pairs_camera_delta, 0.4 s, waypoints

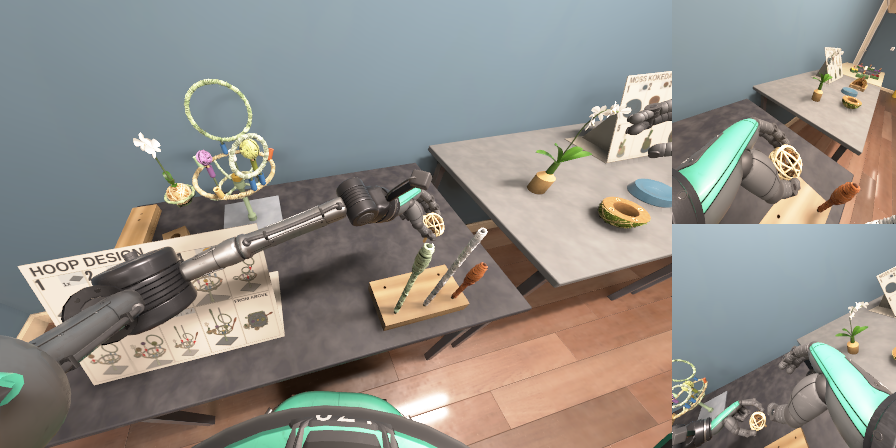R 397 -111 299, -78 11 62, 38 -70 61, 53, tips 15 13 124, 24 81 125, 7 81 125, -10 40 66, -21 39 59. L 211 -1 527, 69 60 39, -30 74 -60, 50, tips 15 -14 124, 24 -78 125, 6 -80 125, -10 -42 56, -22 -42 51. Base. Head 3 45. Camera 638, 0 -66 -75

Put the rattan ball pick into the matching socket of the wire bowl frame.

R: position x=+0 y=+0 z=+0 grip=+1 thumb thumb_x=+0 thumb_y=+0 thumb_z=+0 index index_x=+0 index_y=+0 index_z=+0 middle middle_x=+0 middle_y=+0 middle_z=+0 ring ring_x=+0 ring_y=+0 ring_z=+0 little little_x=+0 little_y=+0 little_z=+0 | L: position x=-81 y=-91 z=-84 rotation rx=+1.3 ry=-8.1 rz=-12.3 grip=-15 thumb thumb_x=+1 thumb_y=-22 thumb_z=-4 index index_x=-1 index_y=+10 index_z=-1 middle middle_x=+0 middle_y=+12 middle_z=-3 ring ring_x=+0 ring_y=+0 ring_z=+0 little little_x=+1 little_y=+1 little_z=+1 | head pan=+0.0 tilt=-0.1
